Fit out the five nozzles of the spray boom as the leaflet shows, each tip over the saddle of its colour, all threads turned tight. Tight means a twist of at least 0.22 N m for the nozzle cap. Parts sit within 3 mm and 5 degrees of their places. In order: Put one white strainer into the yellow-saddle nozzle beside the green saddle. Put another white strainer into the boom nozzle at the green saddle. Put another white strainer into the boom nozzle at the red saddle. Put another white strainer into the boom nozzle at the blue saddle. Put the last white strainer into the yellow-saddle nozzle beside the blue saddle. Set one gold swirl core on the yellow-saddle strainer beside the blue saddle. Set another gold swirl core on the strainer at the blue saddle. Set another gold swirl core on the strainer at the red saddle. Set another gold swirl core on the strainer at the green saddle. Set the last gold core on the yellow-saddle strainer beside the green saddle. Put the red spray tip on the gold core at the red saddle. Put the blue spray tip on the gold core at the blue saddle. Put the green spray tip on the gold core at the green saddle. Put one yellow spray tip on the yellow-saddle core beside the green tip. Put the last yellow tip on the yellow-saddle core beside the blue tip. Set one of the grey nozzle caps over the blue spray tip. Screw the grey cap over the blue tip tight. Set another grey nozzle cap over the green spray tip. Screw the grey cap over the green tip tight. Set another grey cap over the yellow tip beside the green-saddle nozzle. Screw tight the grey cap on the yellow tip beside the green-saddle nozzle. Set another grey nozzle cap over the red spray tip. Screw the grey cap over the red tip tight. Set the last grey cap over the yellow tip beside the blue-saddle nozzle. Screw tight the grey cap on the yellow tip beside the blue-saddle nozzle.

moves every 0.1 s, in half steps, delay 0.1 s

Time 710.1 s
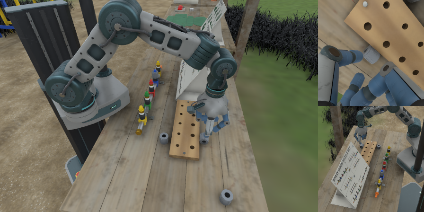C541 R542631366500600500520500598047t500467658i476500600m500533657r469500658e476537368

hold
hold
Rr507500500
Rr510500498
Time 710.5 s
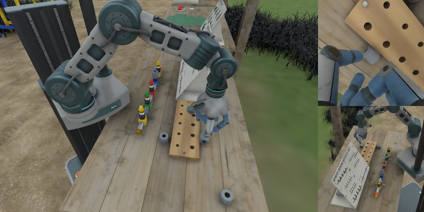C541 R542631366500600500520500598047t500467658i476500599m500533657r470500658e476537368

Rr515500494
Rr515500493
Rr515500493
Rr514500492
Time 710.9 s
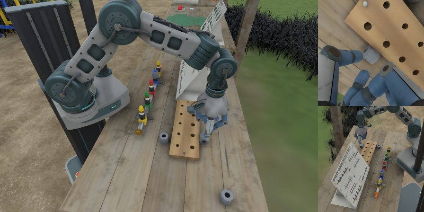C541 R542631366500600500520500598047t500467658i476500599m500533657r487500652e476537368

Rr514500491
Rr513500491
Rr512500492
Rr510500493
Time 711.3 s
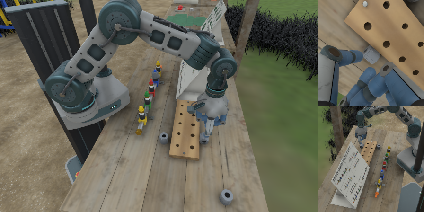C541 R542631366500600500520500598047t500467658i476500599m500533657r503500642e476537368

Rr510500493
Rr508500494
hold
R499512499
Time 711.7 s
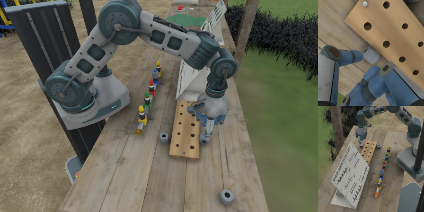C541 R542631366500600500520500598047t500467658i476500599m500533657r511500636e476537368

R499534499
R499552499500502500500
R500558500
R500552500
